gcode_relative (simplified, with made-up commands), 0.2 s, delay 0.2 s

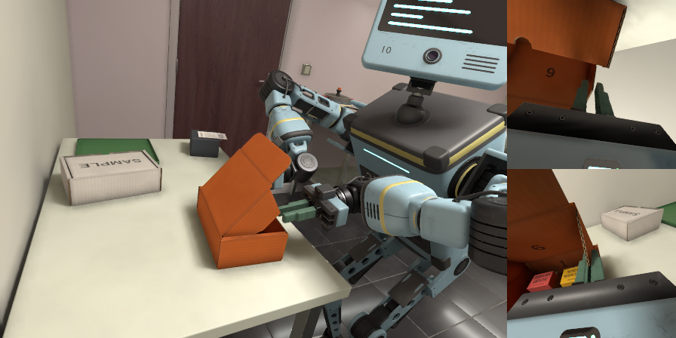R 598 -94 924, 99 -6 -16, -6 -100 -2, 2. L 552 108 937, 99 0 -16, 0 100 -2, 14. Base. Camera 872 559 1253, -41 -83 -38, -91 38 16

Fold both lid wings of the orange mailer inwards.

T1 G91 G1 X0.0 Y0.0 Z0.0 A0.0 B0.0 C0.0 S0.3
T2 G91 G1 X10.0 Y28.1 Z9.4 A3.5 B4.8 C-3.5 S60.8
